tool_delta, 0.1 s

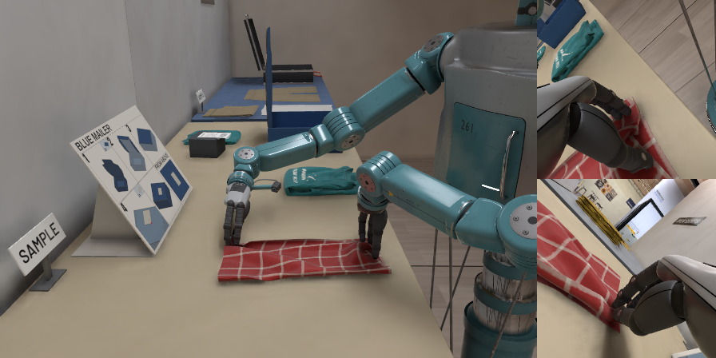R -90 480 933, -15 88 -46, -12 -47 -87, 0, tips 17 45 122, 24 53 124, 5 49 125. L 219 484 904, 0 100 -5, 0 -5 -100, 61, tips 16 -14 127, 21 -88 127, 4 -92 126. Base. Camera 503, -1 34 94, 100 2 0

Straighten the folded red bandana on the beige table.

R500500500t502522488i496486493m500491495 L500500501500500500530t499519497i501484497m500492500
